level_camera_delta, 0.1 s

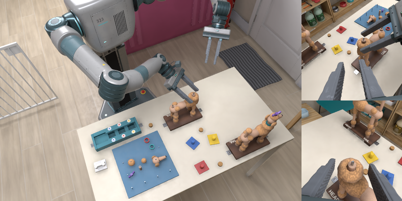R 144 1015 674, 68 65 -35, -46 -1 -89, 71. L 238 906 804, -21 68 -70, -96 0 28, 32. Base. Camera 2018, -7 84 54, 100 8 0

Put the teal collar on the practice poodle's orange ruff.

R482462507500500500500 L500500500500500500500 B500500500
